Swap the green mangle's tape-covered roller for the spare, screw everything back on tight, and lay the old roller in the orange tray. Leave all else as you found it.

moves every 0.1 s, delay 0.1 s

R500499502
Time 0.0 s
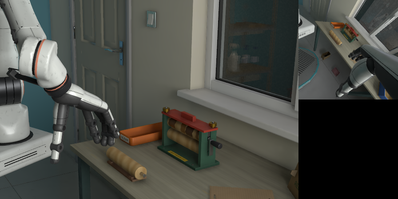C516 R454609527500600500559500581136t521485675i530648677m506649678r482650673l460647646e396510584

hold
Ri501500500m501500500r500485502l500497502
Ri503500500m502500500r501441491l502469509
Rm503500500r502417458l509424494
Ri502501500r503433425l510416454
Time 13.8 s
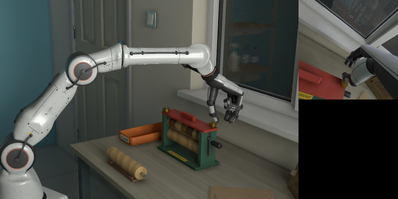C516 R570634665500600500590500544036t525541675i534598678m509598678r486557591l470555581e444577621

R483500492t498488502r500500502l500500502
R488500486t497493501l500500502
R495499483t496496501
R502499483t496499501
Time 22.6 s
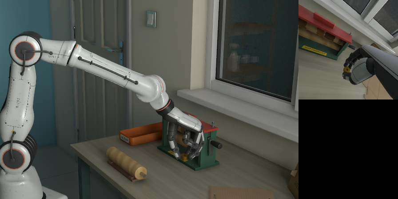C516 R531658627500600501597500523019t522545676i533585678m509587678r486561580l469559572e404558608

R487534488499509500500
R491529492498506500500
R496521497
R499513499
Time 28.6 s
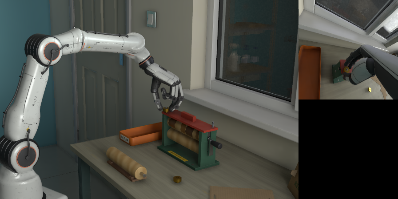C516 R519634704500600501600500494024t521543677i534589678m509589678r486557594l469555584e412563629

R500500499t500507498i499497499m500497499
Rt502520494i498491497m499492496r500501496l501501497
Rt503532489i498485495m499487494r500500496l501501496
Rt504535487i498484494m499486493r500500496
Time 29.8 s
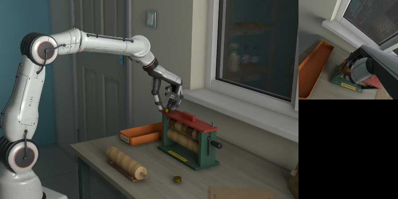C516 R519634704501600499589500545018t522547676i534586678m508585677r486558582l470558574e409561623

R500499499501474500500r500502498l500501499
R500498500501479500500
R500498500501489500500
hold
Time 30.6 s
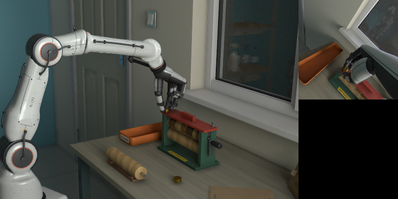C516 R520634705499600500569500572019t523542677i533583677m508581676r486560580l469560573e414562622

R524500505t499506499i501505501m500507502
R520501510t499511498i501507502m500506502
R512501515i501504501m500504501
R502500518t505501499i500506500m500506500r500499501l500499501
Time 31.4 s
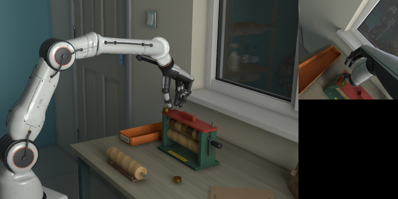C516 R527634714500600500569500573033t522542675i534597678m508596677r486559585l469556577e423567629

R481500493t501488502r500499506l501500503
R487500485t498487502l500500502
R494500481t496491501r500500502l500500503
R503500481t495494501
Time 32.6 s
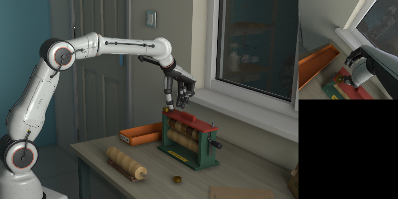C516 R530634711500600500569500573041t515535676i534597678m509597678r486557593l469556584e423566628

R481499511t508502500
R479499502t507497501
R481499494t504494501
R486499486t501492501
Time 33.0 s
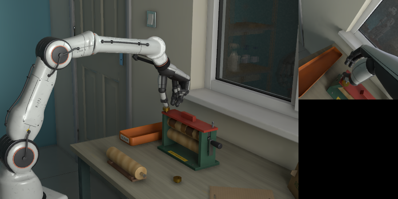C516 R523634715500600500569499573033t524543675i534597678m509598678r486557593l469556584e420565628

R492499482t498491501
R501500481t496491501
R509500482t493493501
R515500488t492498501
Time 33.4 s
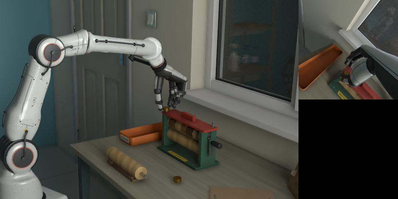C516 R521633708500600501569499572045t527531677i534597678m509598678r486557593l469556584e415563624

R518500496t492503500
R516500505t495506499
R512500512t498508499
R505500516t501508499
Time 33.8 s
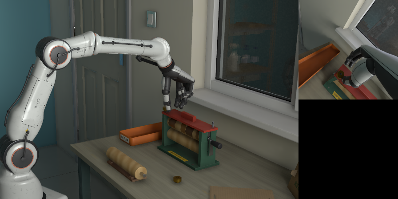C516 R529634707500600500569500572047t517529677i534597678m509598678r486557593l469556584e420565626

R497499518t504508499
R489499516t506506499
R483499511t507502500
R480499502t507498501
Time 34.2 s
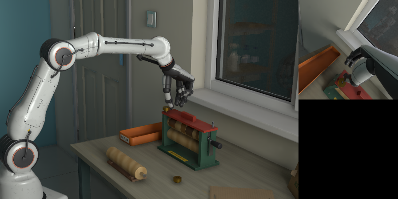C516 R528633714500600500569500573034t518542675i534597678m509598678r486557593l469556584e423567629

R479499495t505494502
R484500487t502491502
R491499482t499490502
R500499480t497491501
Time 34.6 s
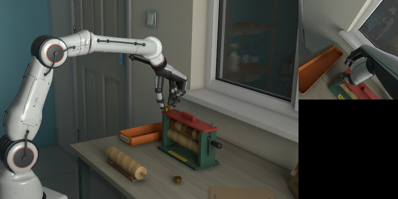C516 R521633712500600501569499572036t527540676i534597678m509598678r486557593l469556584e417564626

R508500482t494493501
R515500488t492498500
R518500495t494502500
R517500504t496506499
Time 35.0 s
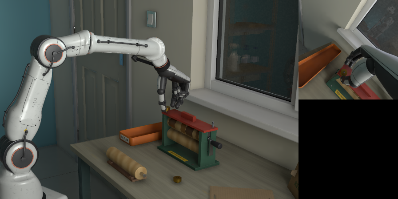C516 R526633706500600501569499572047t519529677i534597678m509598678r486557593l469556584e418564625

R513500511t500506499
R505500516t502506499
R498499518t503504500
R489499516t505503500
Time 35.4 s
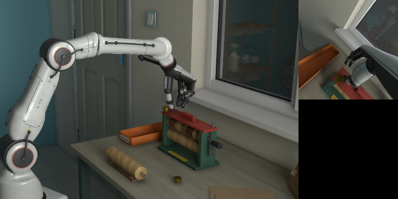C516 R530633711500600500569500573041t516535676i534597678m509598678r486557593l469556584e423566628

R483499512t506500500
R479500503t506496501
R479500495t504493501
R484499487t501492502
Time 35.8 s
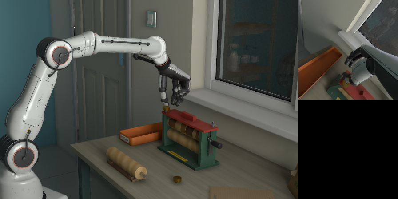C516 R523633715500600500569500572035t524541676i534597678m509598678r486557593l469556584e420566629

R491499482t498493501
R500499481
R505499482t496498500
R500499485t496501500
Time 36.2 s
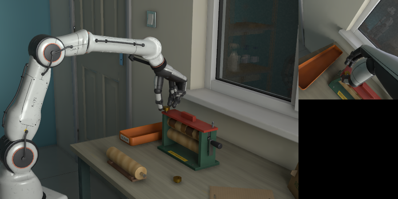C516 R521633708500600501569499572045t525531677i534597678m509598678r486557593l469556584e415563624

R493499489t496503499
R492499494t499503500
Rt500503500
hold
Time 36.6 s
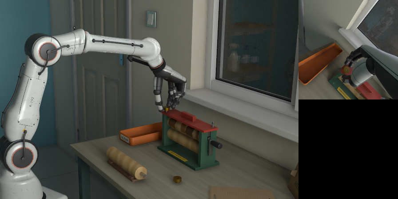C516 R519633704500600501569499572042t521534677i534597678m509598678r486557593l469556584e413562622

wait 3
R499499499
hold
hold
R499499499t500504500i499498500m500497500
Rt500506500i499495500m500495500
Rt500506500m500495500
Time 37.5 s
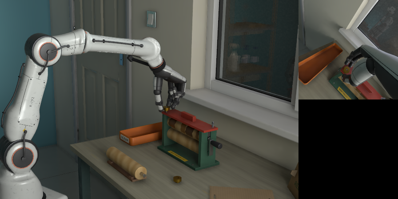C516 R519633704500600501569500572037t521537677i534596678m509596678r486557593l469556584e413562622

Rt500506500i500495500m500495500
Rt500505500i500495500m500495500
Rt500505500i500495500m500495500
Rt500501500i500495500m500494500
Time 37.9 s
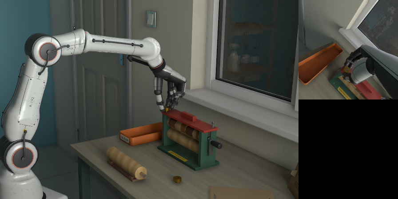C516 R519633704500600501569500572025t521544677i533590678m509590678r486557593l469556584e413562622

Ri500495500m500500499
Rt500507498i500499499m500498498
Rt501514496i499497498m500495497r500500497l501500498
Rt502516496i499496498m499493498r500500496l501501496
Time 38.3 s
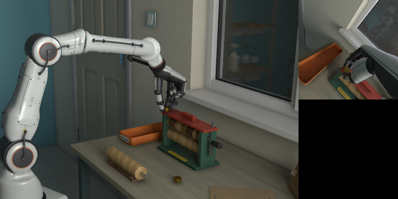C516 R519633704500600501569500572022t521544677i534586678m509589678r486557593l469556584e413562622

Rr500500496
R499499499500498500500t501513497r500500496l501501496
R499499499500488500500r500500496l501501497
R500499499500477500500r499501496l500501497
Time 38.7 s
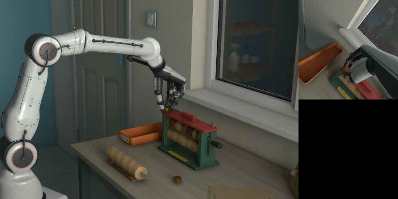C516 R519633704500600500566500575020t521546677i533587678m508589678r486557588l470557579e414562622

R500499499500471500500t501514496i499494498m500492497r499501496l500501497
R500499500501469500500t501516495i499493498m500491497r500501496l500501497
R500496499501471500500t501518494i499492498m500490496r500501496l500501497
R500491499501484501500l500501497
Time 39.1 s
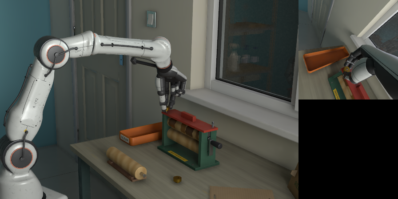C516 R519633704501600500529500596020t521546677i533587677m509588678r486558583l469559575e423566624

R499485500r499502498
R499482499
R495484498
R484492497500503500500r500502499
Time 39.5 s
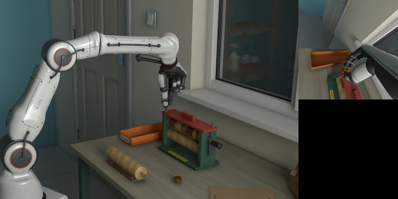C516 R519628704500600501520499598020t521547676i534586678m509588678r486560580l469559572e425566625

R471502496500507500500
R461516494500509500500
R457527493500510500500
R456533493500510500500
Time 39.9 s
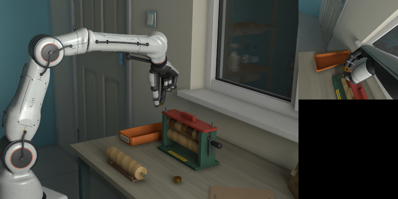C516 R508629703500600501529499596020t521547676i534586678m509588678r486561579l469559572e413561620

R457533493500509500500
R458534493499509500500
R458535492499509500500
R457535492500509501500
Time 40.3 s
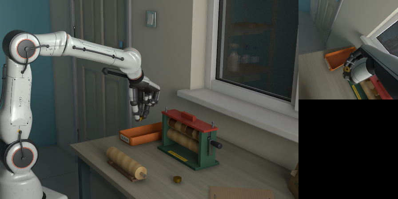C516 R489645700501600501543499590020t521547676i534586678m509588678r486561579l469559572e396558612

R458533493500509501500
R458534493500510500500
R460534494500509500500
R468531495500507500500
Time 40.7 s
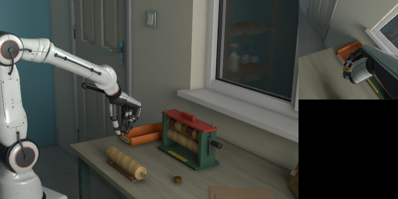C516 R471660697501600501556499583020t521547676i534586678m509588678r486561579l469559572e385557603

R478527496499505501500
R488522498
R497514500
R500506500
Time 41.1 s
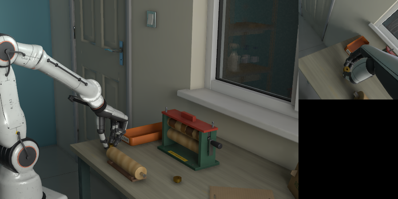C516 R460673696500600500562499578020t521547676i534586678m509588678r486561579l469559572e383558600

hold
R500500499
hold
Rt501511497i499495498m500494497
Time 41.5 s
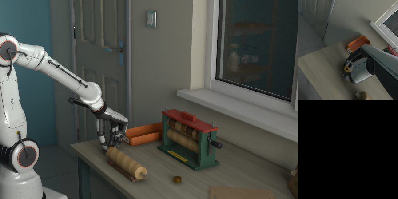C516 R460674696500600500562500578020t521547676i534586678m509588678r486561579l469559572e384558601

Rt500503500i500499500m500498500
Rt500499500i500501500m500501500
Rt500499500i500502500m500501500
Rt500499500i500502500m500502500
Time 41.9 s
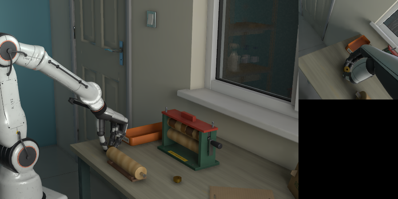C516 R460674696500600500562500578023t521544677i534588678m509590678r486561579l469559572e384558601

Rt500498500i500503500m500503500
Rt500493499i500506500m500507500r500499502l500499502
Ri500506500r500500505l501496504
Rt500495500m500503500r500498505l500498506
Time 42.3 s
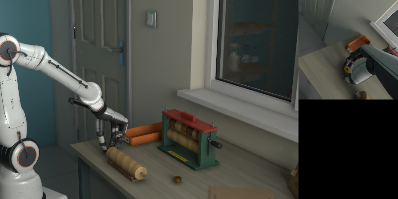C516 R460675696500600500562500578033t521540676i534593678m509595678r486561581l469559573e384558601

Ri500502500r500495506l501499504
R500497500r500496506l500501505
R500488500r500498505l500501504
R504478499500501500500l501500502
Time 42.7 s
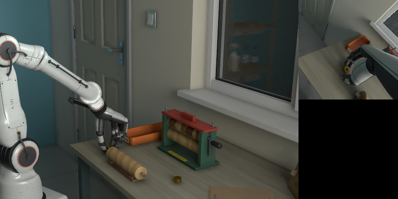C516 R460674696500600500562500578038t521536677i534596678m509597678r486556589l469557580e384558601

R515471497500502500500r500500503l501500502
R526469495500503500500
R536469493500505500500r500501502l500499502
R542470492500505500500
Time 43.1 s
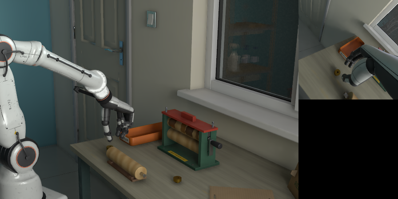C516 R471659694500600501566499575039t521536677i534596678m509597678r486556593l469557583e382558600

R544470492500505500500r500501501
R546469492500506499500l501499501
R544471492499506499500
R544470492499506499500
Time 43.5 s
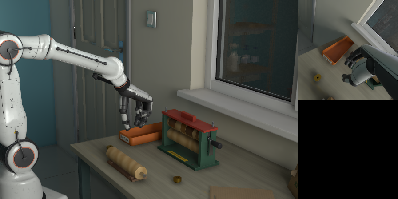C516 R488648691500600501572499570038t521536677i534596678m509597678r486557594l470556584e386557605

R544470492500505499500
R544470492500505499500
R544470491500506499500
R545471491500506499500
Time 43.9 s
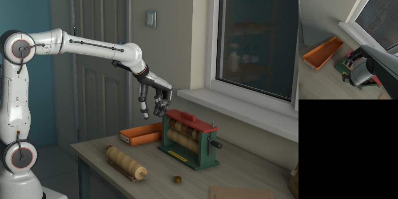C516 R507634687500600501577500564038t521536677i534596678m509597678r486557594l470555585e395557610

R547475491499506499500
R547482492499506499500
R546492492500506499500
R542501492500506499500
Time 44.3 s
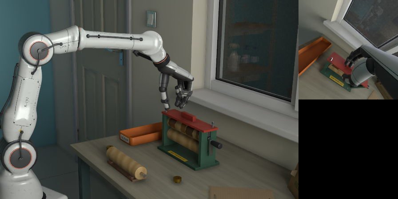C516 R531625682499600500583501556038t521536677i534596678m509597678r486557594l470555585e412561617

R531507494500504499500
R517507496501502498500
R506504498
R500500499500501499500
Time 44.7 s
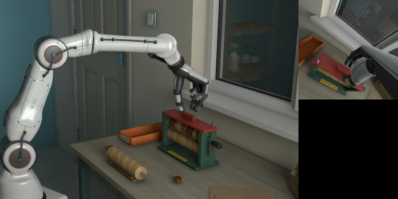C516 R540628680500600501585500552038t521536677i534596678m509597678r486557594l470555585e419563619

R499499500
hold
R499501500t500504500i500497500m500495500
R498507500t500505500i500496500m500494500
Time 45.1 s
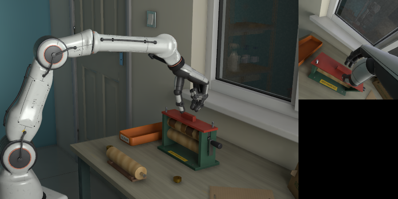C516 R540628680500600500586500552038t521537677i534596678m509596678r486557594l470555585e419563620

R498513500500499499500t500505500i500496500m500494500
R499513500t500505500i500496500m500494500
R499510500t500504500i500496500m500494500
R499507500t500504500i500496500m500494500
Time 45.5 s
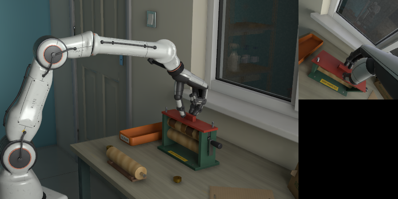C516 R540633681501600500585499552024t521543677i534590678m509588678r486557594l470555585e419563619

R499504500t500504500i500496500m500494499
Rt500505500i500496500m500498499
Rt500505500i500495500
Rt500500499i500495500m500501500
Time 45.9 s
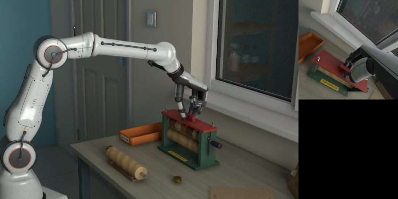C516 R540635681501600500585499552015t521548677i534585678m509583678r486557594l470555585e419563620

Rt500499500i500495500
Rt501509498i499497499m500496499r500500499l500500499
Rt502522493i498493496m499491496r500500496l500501497
Rt503532489i497488495m499487494l501501496
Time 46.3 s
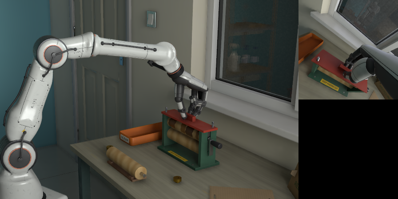C516 R540635681501600500585499552012t521549677i534582678m509583678r486557593l470555584e419563620

Rt503531488i497486494m499486493r500500496l501501496
Rr500500496l501501496
R499496499t503529489r500500496
R499489499i498486495r500501496l500501497
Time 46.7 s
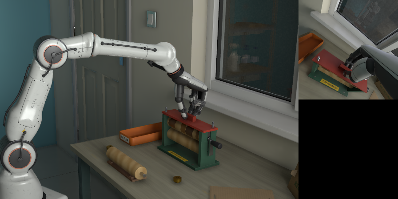C516 R540635681501600500585499552010t521551676i533583677m509583677r486557587l470557579e419563620

R500480500r500501496l500501497
R500475500
R499473499r499501496l500501497
R499473499
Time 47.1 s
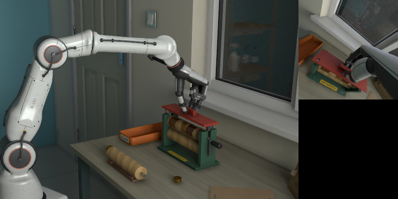C516 R540627681501600500585499552010t521551676i534583678m509583677r486558583l470558575e419563620

R496473498
R488472495r500502498l500501499
R478474490
R468491485500500499500
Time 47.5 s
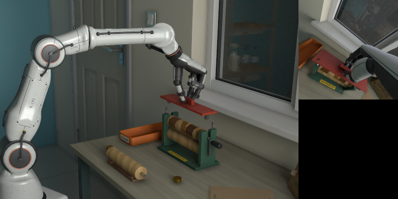C516 R537616679501600501585499552010t521551676i534583678m509583677r486560580l469560573e417562619

R465513484
R467531485500500500500
R473541488
R477545489
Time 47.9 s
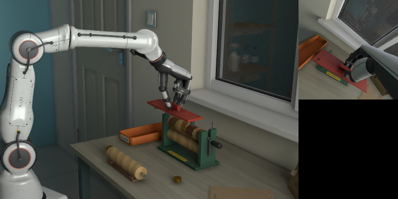C516 R523624673503600501585497552010t521551676i534583678m509583677r486560579l469560572e402558612

R477545489500500500500
R477544489
R477544489
R478544490
